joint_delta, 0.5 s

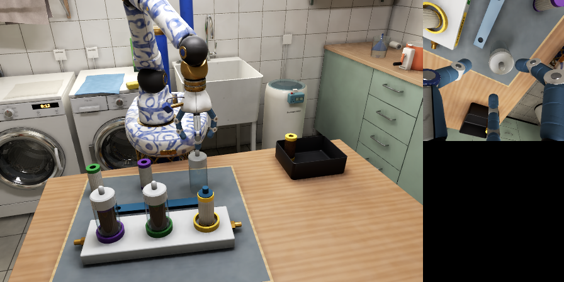R joints 21 17 47 110 -16 59 -144, 443 132 1072, 2 -1 -100, -100 5 -2, 73, tips 0 -45 146, 39 23 146, -39 22 146. Torso joints 582. Base. Camera 1278 70 1507, -88 11 -47, 13 99 -2

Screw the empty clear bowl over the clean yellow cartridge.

R518501523562487448396501t500501500i501500500m500500500 B500500500
